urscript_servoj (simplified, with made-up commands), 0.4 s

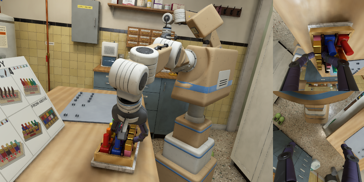R joints 162 -20 -115 72 -50 77 106, 279 50 1140, 0 0 -100, 0 100 0, 126, tips 0 -74 146, 0 74 147. L joints 57 116 -140 30 0 101 -73, -98 717 939, 26 -38 -89, 81 58 -1, 15, tips 0 15 146, 0 -17 146. Torso joints 436. Base. Camera -418 1071 1223, 64 -72 -27, -73 -68 10
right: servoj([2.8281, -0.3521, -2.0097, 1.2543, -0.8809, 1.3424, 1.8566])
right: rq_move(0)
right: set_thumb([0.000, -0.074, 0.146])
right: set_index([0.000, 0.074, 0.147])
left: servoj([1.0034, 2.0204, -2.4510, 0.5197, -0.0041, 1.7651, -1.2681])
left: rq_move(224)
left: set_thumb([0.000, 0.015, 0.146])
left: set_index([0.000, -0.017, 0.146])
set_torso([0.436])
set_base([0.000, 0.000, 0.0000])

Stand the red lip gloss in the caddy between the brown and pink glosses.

right: servoj([2.8284, -0.3488, -2.0086, 1.2578, -0.8816, 1.3409, 1.8560])
left: servoj([0.8742, 2.0720, -2.3307, 0.5730, 0.0094, 1.7821, -1.2404])
left: rq_move(215)
left: set_thumb([0.000, 0.017, 0.146])
left: set_index([0.000, -0.019, 0.146])
set_base([0.000, 0.000, 0.0002])
